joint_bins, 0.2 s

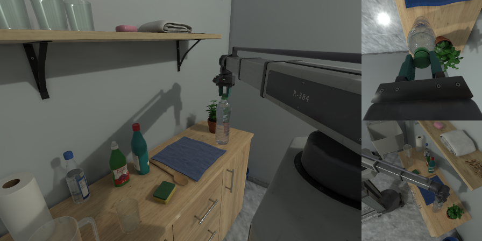R joints 49 199 199 0 -90 35, 573 -601 328, 0 0 -100, 100 10 0, 35. Torso joints 840. Base. Camera 109 359 608, 59 -70 -39, -77 -63 -4

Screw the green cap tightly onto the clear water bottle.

128 129 129 129 127 212 0 128 128 128 128
